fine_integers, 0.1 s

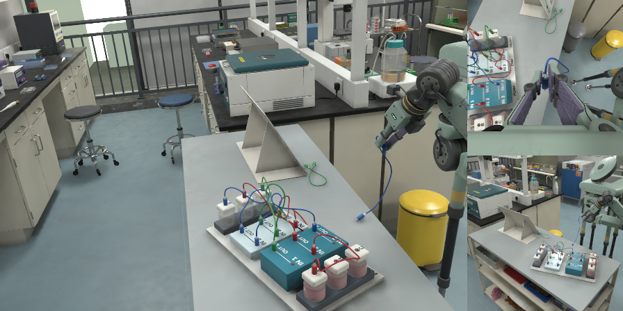R 499 71 287, 18 -57 -80, -96 -27 -2, 11. Base. Camera 1002 1070 750, -9 -91 -41, -99 14 -8
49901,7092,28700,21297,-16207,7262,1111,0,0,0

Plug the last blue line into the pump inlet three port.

49898,7073,28698,21296,-16205,7264,895,-6,6,-1
